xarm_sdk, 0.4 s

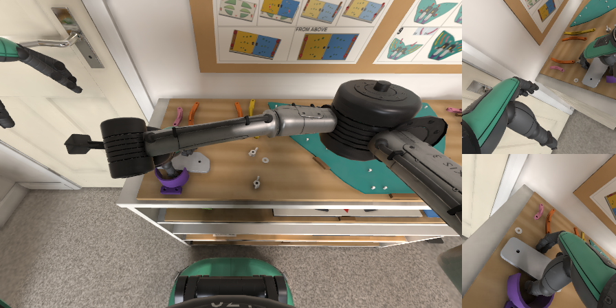R 409 134 27, 2 -1 -100, 100 -8 2, 68, tips 15 5 124, 24 88 125, 6 89 126, -10 40 66, -21 39 60. L 428 348 191, 0 0 -100, -85 53 0, 96, tips 15 12 123, 21 -106 124, 4 -106 125, -12 -107 122, -28 -104 102. Base. Head 0 43. Camera 170 0 391, 58 0 -82, 0 -100 0
right.set_servo_cartesian([408.7, 133.7, 26.7, 179.0, 0.6, 85.3])
right.set_gripper_position(601)
right.move_thumb(15.1, 5.4, 124.2)
right.move_index(24.0, 88.2, 125.3)
right.move_middle(6.1, 88.5, 125.6)
right.move_ring(-9.5, 40.2, 65.6)
right.move_little(-21.4, 38.9, 59.6)
left.set_servo_cartesian([428.5, 348.3, 190.7, -179.9, 0.3, -122.1])
left.set_gripper_position(850)
left.move_thumb(15.1, 12.0, 123.1)
left.move_index(21.1, -105.7, 124.2)
left.move_middle(4.0, -106.2, 125.3)
left.move_ring(-12.5, -106.9, 121.5)
left.move_little(-28.1, -104.4, 102.2)
base.move(0.0, 0.0, 0.0)
head.move(0.0, 42.9)

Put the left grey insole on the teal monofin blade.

right.set_servo_cartesian([408.9, 133.7, 26.3, 178.8, 0.6, 85.3])
right.set_gripper_position(499)
right.move_thumb(15.1, 11.5, 124.2)
right.move_index(23.9, 81.8, 125.3)
right.move_middle(6.0, 82.4, 125.6)
right.move_little(-21.2, 38.8, 59.6)
left.set_servo_cartesian([428.5, 348.2, 190.8, -180.0, 0.3, -122.0])
head.move(0.0, 42.7)
